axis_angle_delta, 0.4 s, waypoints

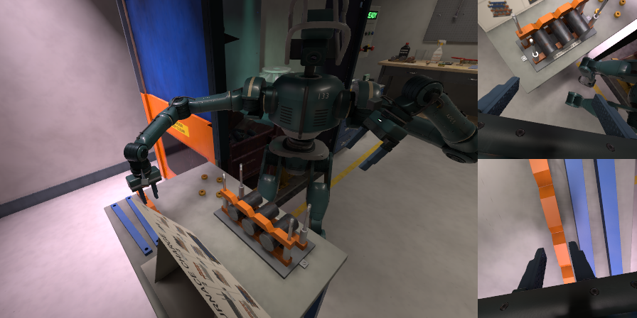R 453 -533 799, -1 -1 -100, 85 -53 0, 35. L 357 163 1049, 9 -48 -87, -98 -20 0, 110. Base. Camera 969 -3 1369, -81 -25 -52, -29 96 -2

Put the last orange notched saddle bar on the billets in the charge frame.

right position: 0.6 0.6 -6.3; rotation: -0.05 -0.15 0.99 0.5
left position: 0.0 0.0 0.0
base: 0.0 0.0 0.0
